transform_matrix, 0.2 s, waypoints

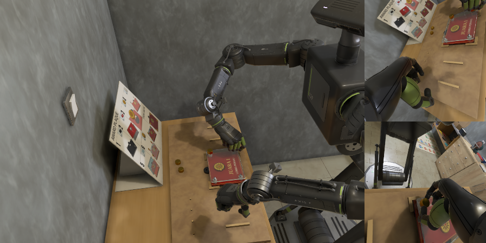R 387 -72 45, 1 0 -100, -79 61 -1, 9, tips 18 30 106, 19 63 108, 7 45 63, -10 42 56, -22 42 51. L 450 295 130, 0 -2 -100, -69 73 -1, 21, tips 17 -21 107, 17 -72 108, 6 -44 74, -10 -40 67, -22 -39 60. Base. Camera 550 970 992, 2 -80 -59, -99 6 -11
right matrix: -0.609 -0.793 0.010 0.387 -0.793 0.609 0.001 -0.072 -0.006 -0.007 -1.000 0.045; gripper: 0.009; thumb: 0.018 0.030 0.106; index: 0.019 0.063 0.108; middle: 0.007 0.045 0.063; ring: -0.010 0.042 0.056; little: -0.022 0.042 0.051
left matrix: -0.728 -0.686 0.001 0.450 -0.686 0.728 -0.015 0.295 0.010 -0.012 -1.000 0.130; gripper: 0.021; thumb: 0.017 -0.021 0.107; index: 0.017 -0.072 0.108; middle: 0.006 -0.044 0.074; ring: -0.010 -0.040 0.067; little: -0.022 -0.039 0.060
base: 0.000 0.000 0.000

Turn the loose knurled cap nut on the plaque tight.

right matrix: -0.904 -0.427 0.017 0.388 -0.427 0.904 0.004 -0.074 -0.017 -0.003 -1.000 0.044; gripper: 0.000; thumb: 0.018 0.034 0.105; index: 0.019 0.057 0.105; ring: -0.010 0.042 0.057; little: -0.021 0.042 0.051
left matrix: -0.727 -0.686 0.001 0.450 -0.686 0.727 -0.014 0.295 0.009 -0.011 -1.000 0.130; gripper: 0.022; little: -0.021 -0.039 0.060
